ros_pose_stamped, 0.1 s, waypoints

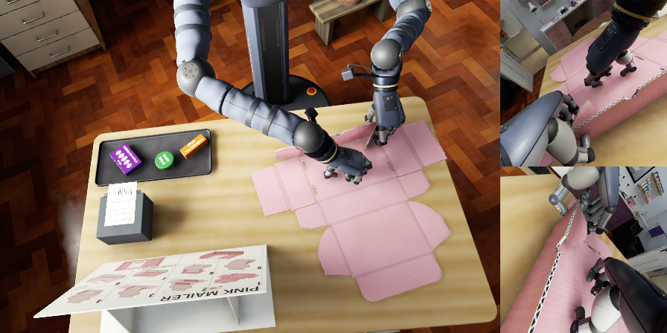R 639 -3 0, 18 -3 -98, 24 97 1, 29, tips 15 16 107, 16 78 107, 6 44 74, -10 40 66, -21 39 59. L 556 103 29, -1 -14 -99, -100 5 0, 15, tips 15 -25 106, 18 -65 105, 6 -44 71, -10 -40 63, -21 -39 57. Camera 1003 -280 943, -45 4 -89, 28 95 -10
right_pose: {position: {x: 0.6394, y: -0.0029, z: -0.0004}, orientation: {x: 0.123, y: 0.988, z: -0.005, w: 0.092}}
right_gripper: {position: 0.0295}
right_thumb: {thumb_x: 0.0155, thumb_y: 0.0162, thumb_z: 0.1069}
right_index: {index_x: 0.0159, index_y: 0.0775, index_z: 0.1074}
right_middle: {middle_x: 0.0059, middle_y: 0.0439, middle_z: 0.0740}
right_ring: {ring_x: -0.0098, ring_y: 0.0403, ring_z: 0.0660}
right_little: {little_x: -0.0212, little_y: 0.0390, little_z: 0.0593}
left_pose: {position: {x: 0.5562, y: 0.1031, z: 0.0287}, orientation: {x: 0.688, y: -0.723, z: 0.048, w: 0.051}}
left_gripper: {position: 0.0147}
left_thumb: {thumb_x: 0.0152, thumb_y: -0.0251, thumb_z: 0.1055}
left_index: {index_x: 0.0179, index_y: -0.0653, index_z: 0.1048}
left_middle: {middle_x: 0.0060, middle_y: -0.0444, middle_z: 0.0711}
left_ring: {ring_x: -0.0098, ring_y: -0.0401, ring_z: 0.0626}
left_little: {little_x: -0.0208, little_y: -0.0393, little_z: 0.0566}

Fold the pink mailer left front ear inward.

right_pose: {position: {x: 0.6385, y: -0.0052, z: -0.0243}, orientation: {x: 0.122, y: 0.988, z: -0.010, w: 0.090}}
right_gripper: {position: 0.0340}
right_thumb: {thumb_x: 0.0151, thumb_y: 0.0143, thumb_z: 0.1089}
right_index: {index_x: 0.0160, index_y: 0.0801, index_z: 0.1095}
right_middle: {middle_x: 0.0059, middle_y: 0.0441, middle_z: 0.0735}
right_ring: {ring_x: -0.0099, ring_y: 0.0402, ring_z: 0.0660}
right_little: {little_x: -0.0209, little_y: 0.0390, little_z: 0.0595}
left_pose: {position: {x: 0.5564, y: 0.0902, z: 0.0268}, orientation: {x: 0.690, y: -0.721, z: 0.048, w: 0.050}}
left_gripper: {position: 0.0000}
left_thumb: {thumb_x: 0.0181, thumb_y: -0.0369, thumb_z: 0.1028}
left_index: {index_x: 0.0184, index_y: -0.0604, index_z: 0.1039}
left_middle: {middle_x: 0.0060, middle_y: -0.0448, middle_z: 0.0661}
left_ring: {ring_x: -0.0097, ring_y: -0.0400, ring_z: 0.0587}
left_little: {little_x: -0.0207, little_y: -0.0393, little_z: 0.0539}
